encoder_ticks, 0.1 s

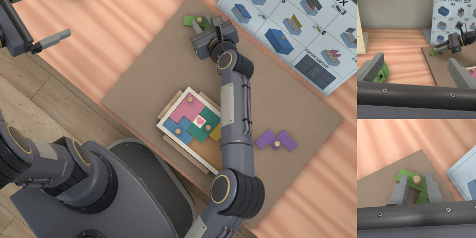R joints -29 79 14 51 10 30 120, 557 313 50, 12 72 -68, 99 -17 0, 27. L joints 86 -13 -5 117 66 82 63, 256 484 286, 92 -9 -39, -5 -99 10, 110. Torso joints 460. Camera 304 83 1384, 4 4 -100, 81 -58 1
1718,2945,2211,2633,2161,2395,3413,27,3025,1896,1987,3376,2804,2985,2762,110,460

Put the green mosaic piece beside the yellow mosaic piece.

1712,2965,2209,2608,2162,2399,3414,9,3025,1896,1987,3376,2804,2985,2762,110,460
